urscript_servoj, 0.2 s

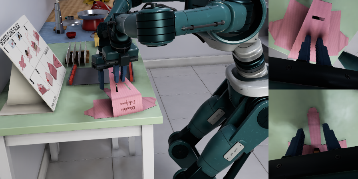R joints 88 18 -105 93 -95 70 135, 451 -19 30, 5 6 -100, -86 -51 -7, 40. L joints 96 44 -103 120 87 -66 9, 397 103 105, 9 -23 -97, -93 -38 0, 12. Torso joints 322. Base. Camera 321 1264 555, 2 -92 -39, -100 -1 -4
servoj([1.5296, 0.3154, -1.8324, 1.6227, -1.6564, 1.2260, 2.3643]) # right
rq_move(163) # right
servoj([1.6817, 0.7721, -1.8035, 2.1013, 1.5236, -1.1493, 0.1508]) # left
rq_move(226) # left
set_torso([0.322])
set_base([0.000, 0.000, 0.0000])

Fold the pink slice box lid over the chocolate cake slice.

servoj([1.5575, 0.4713, -1.7796, 1.7824, -1.6896, 1.1055, 2.0313]) # right
rq_move(81) # right
servoj([1.6811, 0.7738, -1.8037, 2.1012, 1.5217, -1.1479, 0.1500]) # left
